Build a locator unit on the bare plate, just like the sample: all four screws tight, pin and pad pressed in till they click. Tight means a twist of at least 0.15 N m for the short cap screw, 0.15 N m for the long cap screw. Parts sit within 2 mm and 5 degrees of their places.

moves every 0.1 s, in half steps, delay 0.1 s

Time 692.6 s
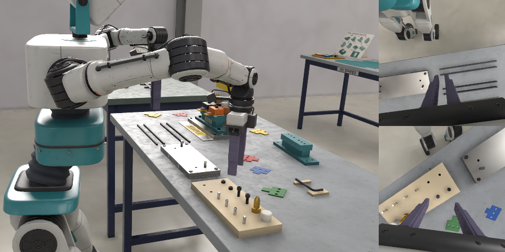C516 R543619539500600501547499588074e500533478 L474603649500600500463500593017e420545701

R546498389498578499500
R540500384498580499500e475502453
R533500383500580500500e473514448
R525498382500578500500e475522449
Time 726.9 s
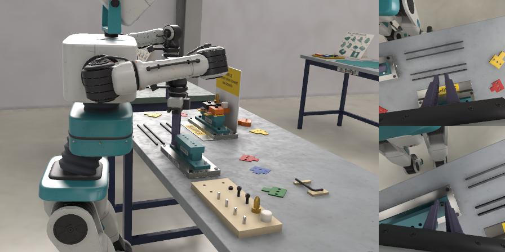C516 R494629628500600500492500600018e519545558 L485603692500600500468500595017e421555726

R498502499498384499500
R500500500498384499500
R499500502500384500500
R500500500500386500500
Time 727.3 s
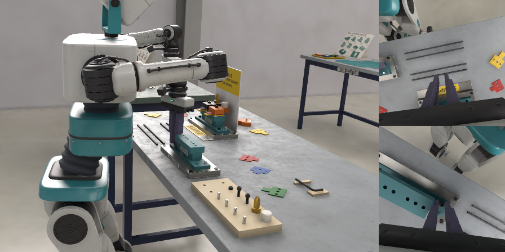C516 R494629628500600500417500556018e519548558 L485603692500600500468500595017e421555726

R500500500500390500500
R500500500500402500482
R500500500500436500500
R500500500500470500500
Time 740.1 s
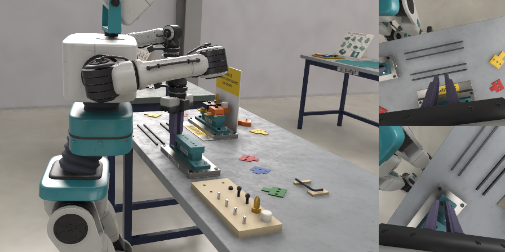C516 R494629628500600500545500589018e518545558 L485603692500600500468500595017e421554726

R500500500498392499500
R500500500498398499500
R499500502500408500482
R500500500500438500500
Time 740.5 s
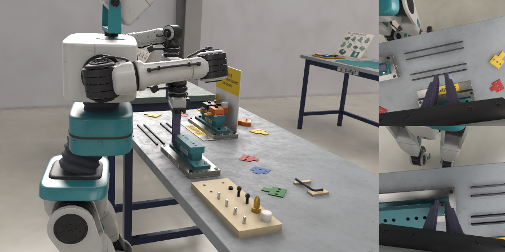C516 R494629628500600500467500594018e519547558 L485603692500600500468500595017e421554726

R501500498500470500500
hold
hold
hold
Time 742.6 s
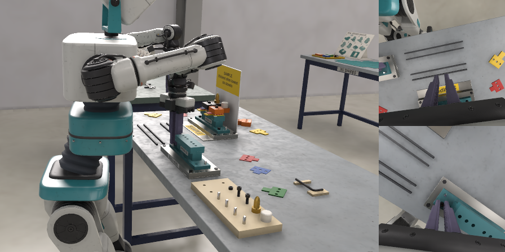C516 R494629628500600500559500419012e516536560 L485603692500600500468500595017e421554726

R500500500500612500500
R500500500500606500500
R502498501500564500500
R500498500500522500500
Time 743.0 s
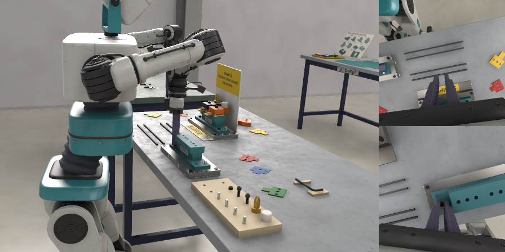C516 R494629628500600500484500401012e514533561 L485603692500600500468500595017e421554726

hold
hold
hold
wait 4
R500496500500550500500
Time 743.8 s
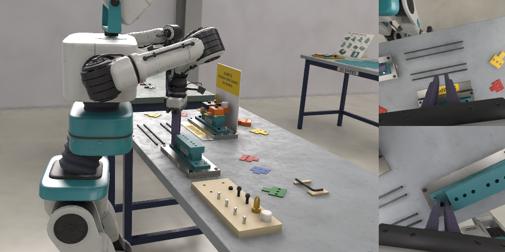C516 R494629628500600500480500402011e514533561 L485603692500600500468500595017e421554726

R500496500500590500500
R500498500500564500500
hold
hold
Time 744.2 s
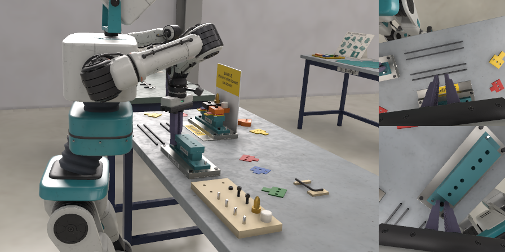C516 R494629628500600500440500420012e513530562 L485603692500600500468500595017e421554726

R500498500500500500500
R500498500500500500510
R500498500500500500506
hold
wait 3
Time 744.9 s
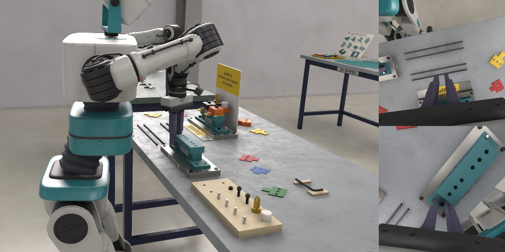C516 R494629628500600500440500420018e513530562 L485603692500600500468500595017e421554726

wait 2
R500496500
R500466500
R502436494500498500510
R506428470500482500500
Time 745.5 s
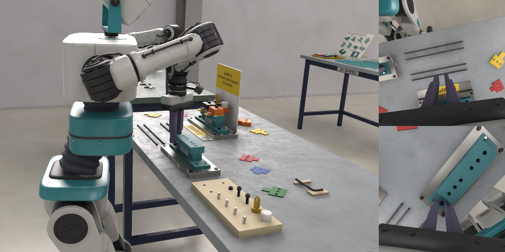C516 R494623628500600500441500420018e513526559 L485603692500600500468500595017e421554726

R512436438500464500500
R524462402498444499500
R525494387498426499500
R525510387498418499500
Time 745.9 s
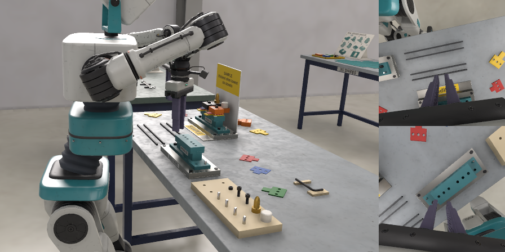C516 R498613612501600501471501404028e517523539 L485603692500600500468500595017e421554726

R522512395497414501500
R526514403497414501500e505522396
R531514407498414499500
R535512411498414499500
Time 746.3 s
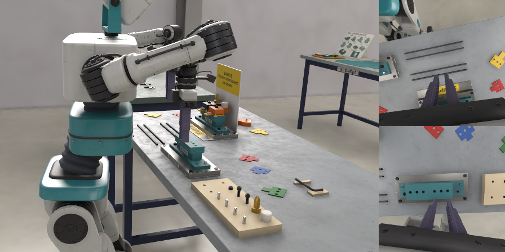C516 R503615589500600501535501406028e518528514 L485603692500600500468500595017e421554726

R542510416497414501500
R549510420497414501500
R553512422498414499500
R562512421498414499500e468524425
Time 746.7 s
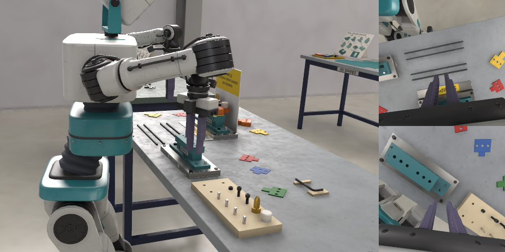C516 R513617570500600501585501448028e513536493 L485603692500600500468500595017e421554726

R569512420498414499500e465520432
R574514417498416499500
R572520417498422499500
R563532428499438497500
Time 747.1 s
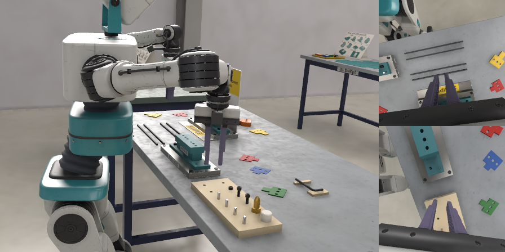C516 R528621552500600500600500510028e505542479 L485603692500600500468500595017e421554726

R547542446499456497500
R526546474498476499500
R509544493498492499472
R500526500
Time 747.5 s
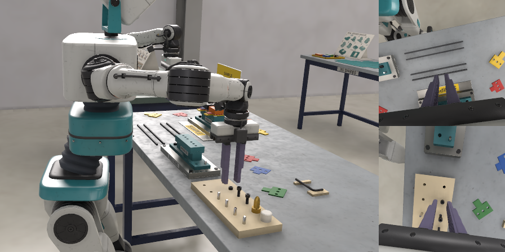C516 R537630542500600500593500537028e503547477 L485603692500600500468500595017e421554726

hold
hold
R499500502
hold
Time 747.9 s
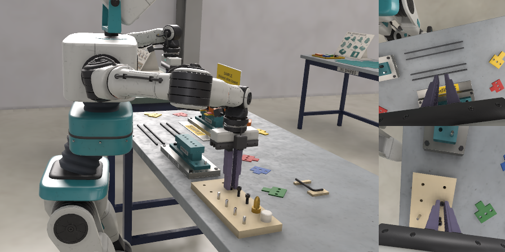C516 R537632542500600500593500537012e503547477 L485603692500600500468500595017e421554726

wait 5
R500502500
hold
hold
R500470500
R499438502502496501500e491472496
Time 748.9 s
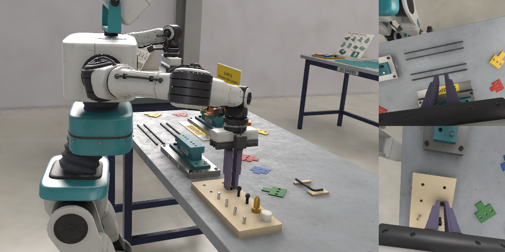C516 R537631542500600499593500537012e503547476 L485603692500600500468500595017e421554726

R494420510500468500500
R486420520499440502500
R480436533499426502500
R475458542500420500500
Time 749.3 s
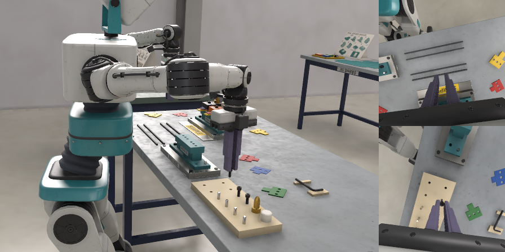C516 R535614545500600500577500564012e503540478 L485603692500600500468500595017e421554726

R471476546498418499500e519482527
R471486546499420502500e522484532
R473492547499420502500
R473496547500420500500
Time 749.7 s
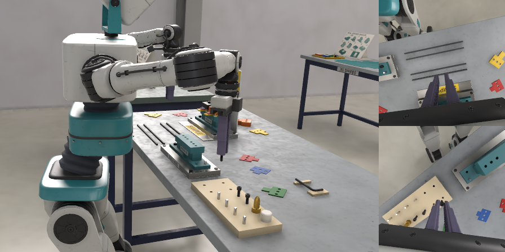C516 R529609556500600500525500597012e508537485 L485603692500600500468500595017e421554726

R471500545500420500500
R471502545502418501500
R473502547502418501500e520496536
R470502548500420500500
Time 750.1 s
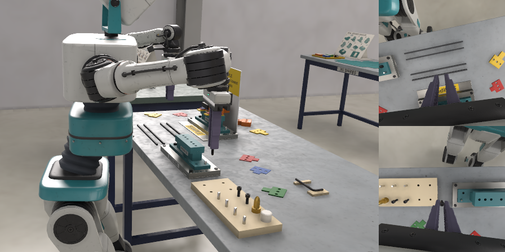C516 R522609566500600500462500593012e513537493 L485603692500600500468500595017e421554726

R469504552500420500500
R468512554500422500500
R469530550500426500500
R474544543502434501500e519520549
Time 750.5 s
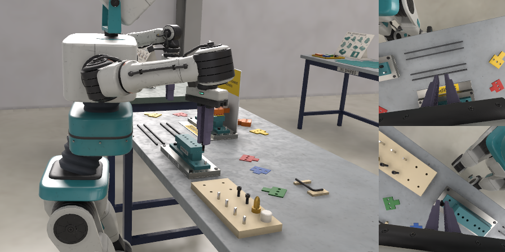C516 R515611578500600499416501554012e519539504 L485603692500600500468500595017e421554726

R483548526502460501500
R495544507
R500528500
R500508500500500500500
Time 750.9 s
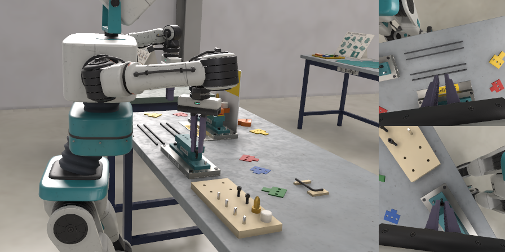C516 R512621582500600500405500531012e521544508 L485603692500600500468500595017e421554726

hold
hold
R502506501500472500500
R502514501500450500500
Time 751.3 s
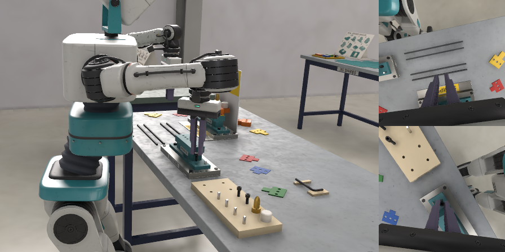C516 R512622582500600500404500528012e521544508 L485603692500600500468500595017e421554726

R500516500500466500500
R500514500500488500500
R500510500
hold
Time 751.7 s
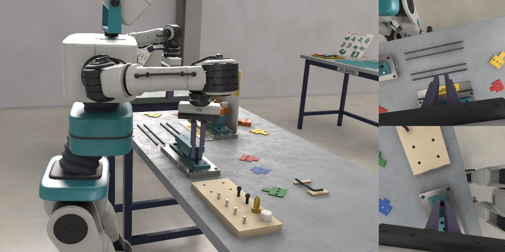C516 R512625582500600500400500507012e521546509 L485603692500600500468500595017e421554726

hold
hold
R500512500
R500522500
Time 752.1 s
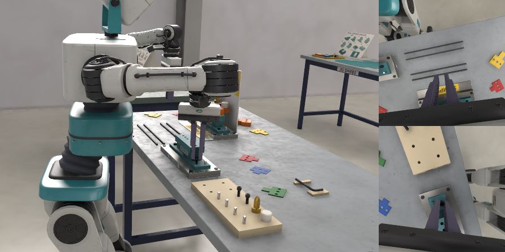C516 R512626582500600500400500507012e521547509 L485603692500600500468500595017e421554726

R500516500
hold
hold
R500504500500550500500
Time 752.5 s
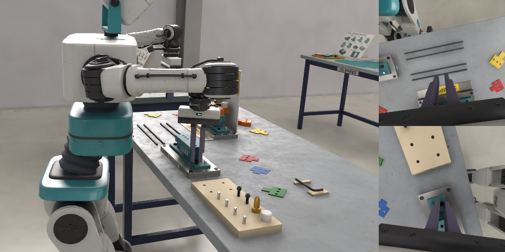C516 R512628582500600500400500507012e522548509 L485603692500600500468500595017e421554726

R500504500500600500500e500494500
R500504500500616500500
R500504500500618500500
R500504500500618500500
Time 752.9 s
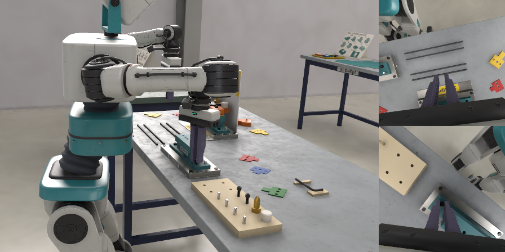C516 R513628582500600500437500578012e521547509 L485603692500600500468500595017e421554726

R498502499502616501500e498494499
R497502501502616501500
R497502501500618500500
R497502501500618500500
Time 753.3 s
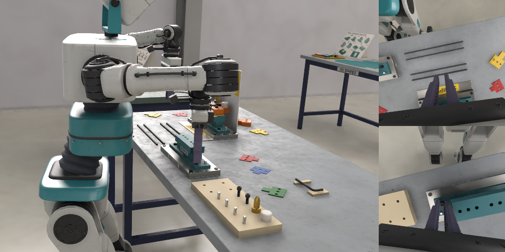C516 R513628582500600499521500598012e521546509 L485603692500600500468500595017e421554726

R499502502502618501500
R499502502502618501500e499496502
R499502504502618501500
R499502504503616499500
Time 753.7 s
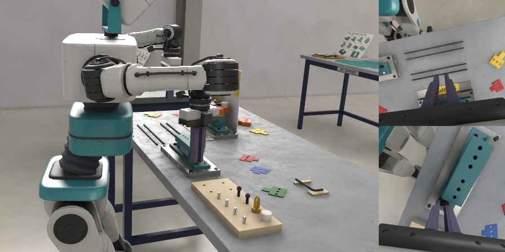C516 R513628582500600499590500544012e521546509 L485603692500600500468500595017e421554726

R499502504503616499500
R500502504502618501500e499494502
R500502504502618501500
R501500503501618498500
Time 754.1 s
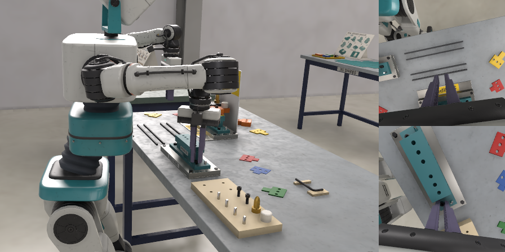C516 R512628582500600499590500457012e521545509 L485603692500600500468500595017e421554726

R501500503501618498500
R501500503501616498500
R503500503501616498500e500492500
R503500503501616498500
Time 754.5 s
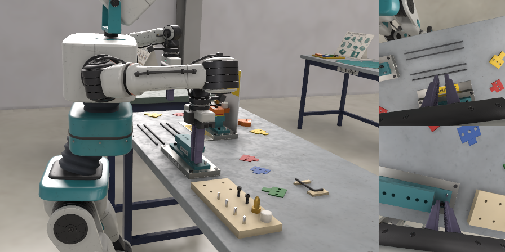C516 R512628582500600500522500403012e521544509 L485603692500600500468500595017e421554726

R504500501501616498500
R504500501501616498500e499492502
R502500501501616498500
R502500501500610500500
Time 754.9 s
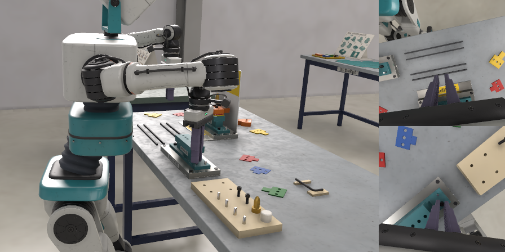C516 R512628582500600500438500422012e521543510 L485603692500600500468500595017e421554726

R502500501500598500510
R502500501500564500506
R503500499500530500500
R500500500500512500500
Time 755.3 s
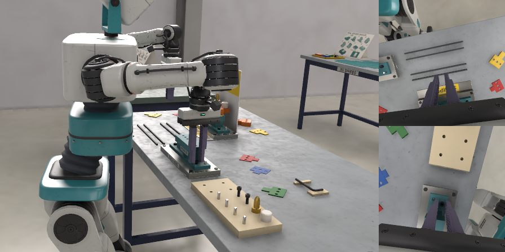C516 R513628582500600500407500462022e521543510 L485603692500600500468500595017e421554726

R498500499
hold
hold
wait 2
R500500500500450500500e499496502
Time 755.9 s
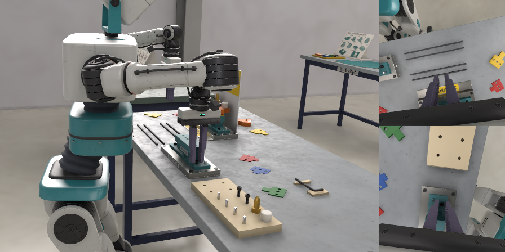C516 R513628582500600500407500463018e521543510 L485603692500600500468500595017e421554726

R500500500500400500500
R500500500500384500500
R500502500500384500500
R500502500500384500500e500500500
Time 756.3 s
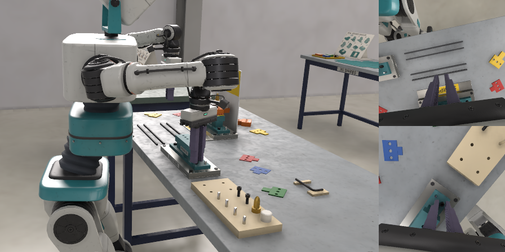C516 R513628582500600500454500411018e521544510 L485603692500600500468500595017e421554726

R500500500500384500500
R500500500500384500500
R500502500500384500500
R502500501500384500500
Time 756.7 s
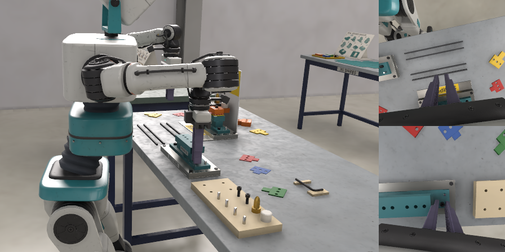C516 R512628582500600500540500409018e521545509 L485603692500600500468500595017e421554726

R500500500500384500500e500500500
R500502500500384500500
R500500500500384500500
R500500500500384500500
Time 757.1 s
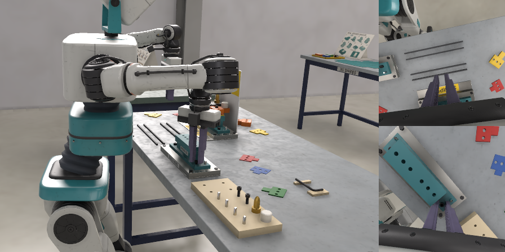C516 R513629582500600500597500475018e521546509 L485603692500600500468500595017e421554726

R500500500500384500500e499498502
R500500500500384500500
R500500500500384500500
R500500500499384502500
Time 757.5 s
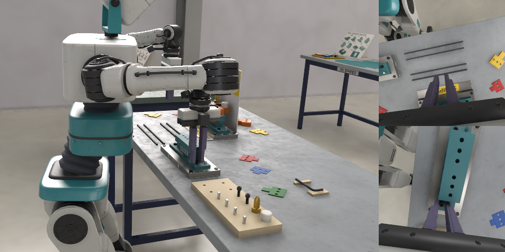C516 R513629582500600500580499560018e521546509 L485603692500600500468500595017e421554726

R500500500499384502500
R500500500500384500500e500500500
R500500500501384498500
R500500500498384499500
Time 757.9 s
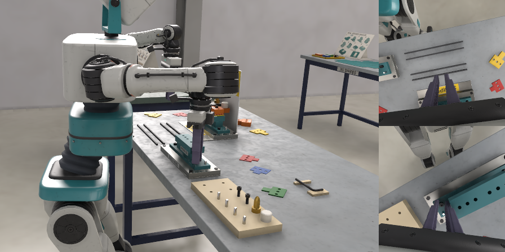C516 R513629582500600500503500600018e521547509 L485603692500600500468500595017e421554726

R500500500498384499500e501498503
R500500500500384500500
R500500500500384500500
R500500500500390500500
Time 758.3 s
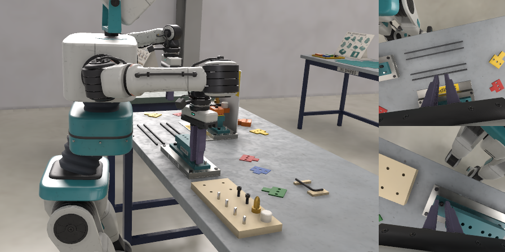C516 R512629582500600500424500565018e522548509 L485603692500600500468500595017e421554726

R500500500500402500482
R500500500500436500500e499494502
R500500500500470500500
R500500500
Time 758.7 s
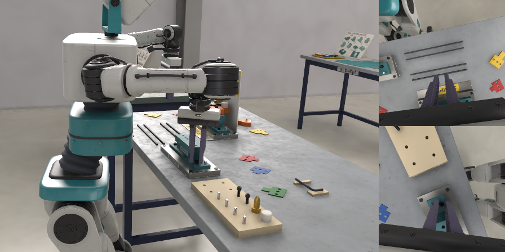C516 R513629582500600500400500510018e521547509 L485603692500600500468500595017e421555726

R500500500500498500500
hold
hold
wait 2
R500500500500550500500
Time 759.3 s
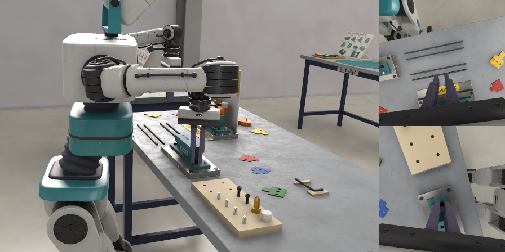C516 R512629582500600500400500507011e521547509 L485603692500600500468500595017e421554726

R500500500500600500500
R500500500500614500500
R500500500500616500500
R500500500500616500500e500494500
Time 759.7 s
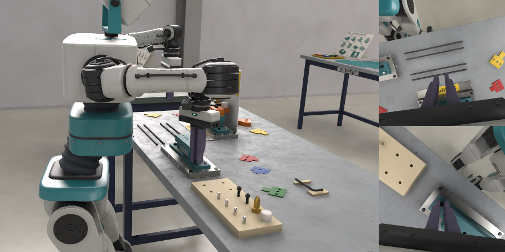C516 R513629582500600500438500578011e521548509 L485603692500600500468500595017e421554726

R498500499500616500500
R498500499500616500500
R497500501500616500500e501498498
R499500502502616501500
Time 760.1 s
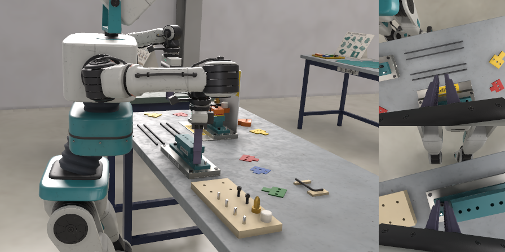C516 R513629582500600500522500598011e521547509 L485603692500600500468500595017e421554726

R499500502502616501500e499494497
R499500502502616501500
R499500502500616500500
R499500502500616500500
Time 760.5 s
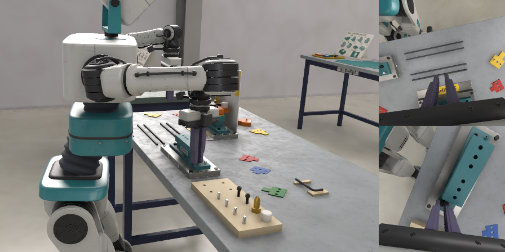C516 R513629582500600499590500544011e521546509 L485603692500600500468500595017e421554726

R499500502503616499500e499494497
R501500503503616499500
R501500503500616500500
R501500503500616500500
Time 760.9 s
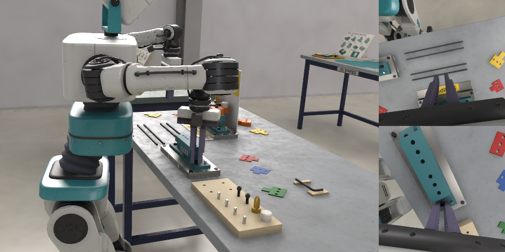C516 R512629582500600500594500467011e521546509 L485603692500600500468500595017e421554726

R501500503501616498500e499492502
R501500503501616498500
R501500503501616498500
R501500503501616498500
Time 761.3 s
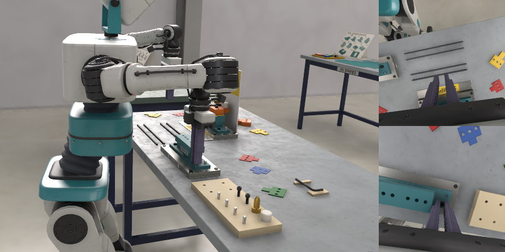C516 R512629582500600500523500403011e521545510 L485603692500600500468500595017e421554726

R502500501501616498500e499494502
R502500501500616500500
R502500501500616500500
R502500501501610498500
